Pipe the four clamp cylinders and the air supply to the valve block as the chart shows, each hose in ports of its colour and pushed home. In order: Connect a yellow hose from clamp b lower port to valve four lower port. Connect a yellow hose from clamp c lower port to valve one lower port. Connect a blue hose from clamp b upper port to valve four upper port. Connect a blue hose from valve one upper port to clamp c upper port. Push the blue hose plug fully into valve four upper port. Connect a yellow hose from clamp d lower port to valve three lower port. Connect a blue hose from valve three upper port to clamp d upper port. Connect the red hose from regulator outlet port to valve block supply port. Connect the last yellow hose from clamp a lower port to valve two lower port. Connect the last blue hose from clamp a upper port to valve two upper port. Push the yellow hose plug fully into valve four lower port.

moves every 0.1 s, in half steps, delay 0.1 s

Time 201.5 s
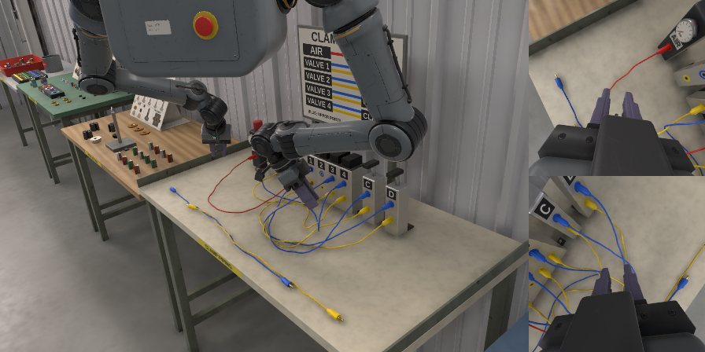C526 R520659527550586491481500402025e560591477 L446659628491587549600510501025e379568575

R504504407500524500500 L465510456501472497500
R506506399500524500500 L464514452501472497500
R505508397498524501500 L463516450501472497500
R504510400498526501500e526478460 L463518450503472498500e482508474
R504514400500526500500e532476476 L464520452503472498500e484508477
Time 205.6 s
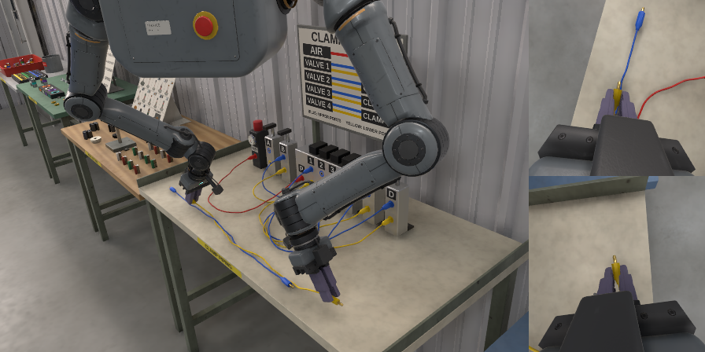C526 R521680461534587465427500431013e558583441 L423683597467587538577501564013e374579556

R502434577499468498500e563502612 L525438522498534504500e480468531
R500442588499470498500e537500596 L531442524499534506500e490472531
R495452595500470500500 L536446528499534506500
R493462599498468501500 L540454530498534504500
R495470603500468500500 L545460537499534503500
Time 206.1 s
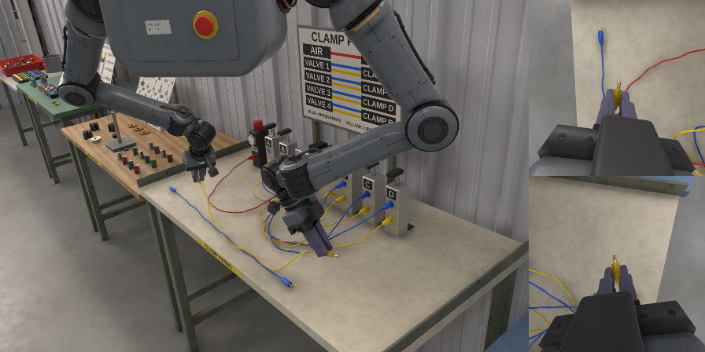C526 R521664484543587476450500413013e573584469 L431667603478586546594506535013e369572563

R497476604500470500500 L550466541501534504500
R495480605500470500500 L553474541501536504500
R496486607500470500500 L556480542501534504500
R496490607500470500500 L557484544501534504500e532484539
R498494606501468502500 L557490544499534503500e536482541
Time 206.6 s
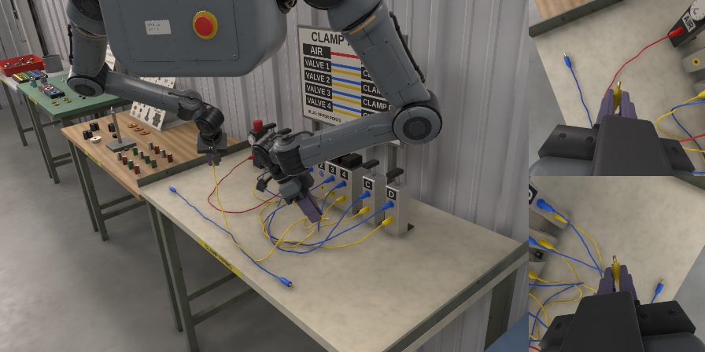C526 R520659513548587489478499402013e571586483 L445659615490585552599510502013e374568572

R496498607503468501500 L556496546499534503500
R496502607502470499500 L557504544501534504500
R496506607500470500500 L557508541502536503500
R498510606501470502500 L556514542502536503500
R499514605501468502500 L554520540502534503500
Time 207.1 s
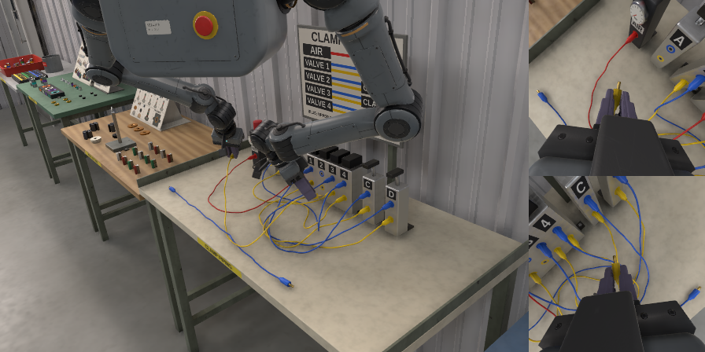C526 R519659542549587503507500400013e565587493 L461659627505585553594514470013e384564581

R500520602501468502500 L552526537502534503500
R500526602501470502500 L550532534502534503500e551496518
R500536599501468502500 L546540531501534502500e553498514
R503542595501468502500 L542544529503534501500
R507550580501468502500 L535548522504536502500
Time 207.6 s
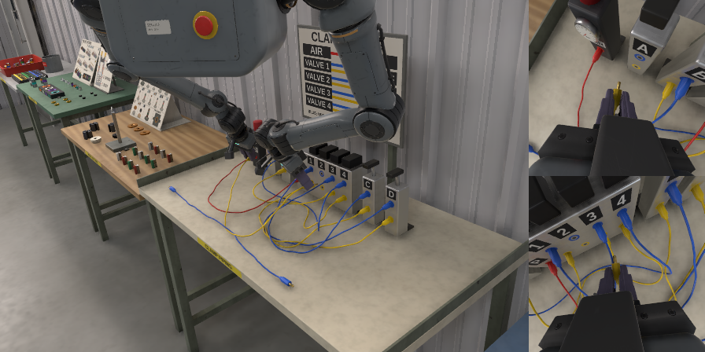C526 R519667570546587517536499407013e556589500 L475669637519584551579517441013e398563586

R507554563501470502500 L526546516504534502500
R508550540501472502500 L518536509504532502500
R506540523501476502500 L509526503504528502500
R503524508501484502500 L504514499501516502500
hold
